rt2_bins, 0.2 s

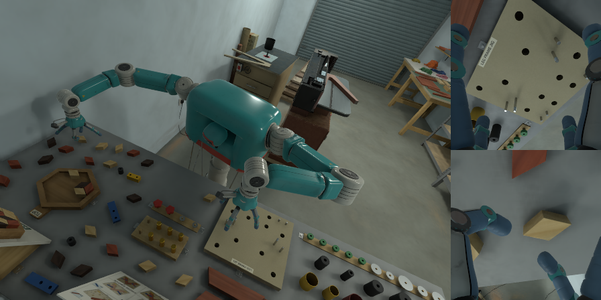R 462 -588 62, 0 0 -100, -69 -72 0, 40, tips 0 -27 111, 96 0 109, 0 26 111, -96 0 108. L 389 308 238, 0 0 -100, 0 -100 0, 126, tips 0 73 123, 73 0 123, 0 -73 123, -73 0 123. Base. Camera 833 408 893, -68 -33 -66, -57 80 19

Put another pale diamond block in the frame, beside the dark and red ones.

0 120 112 111 128 128 129 175 128 128 128 128 128 128 128 128 128 128 128 128 128 128 128 128 128 128 0 128 128 128 128 128 128 128 128 128 128 128 128 128 128 128
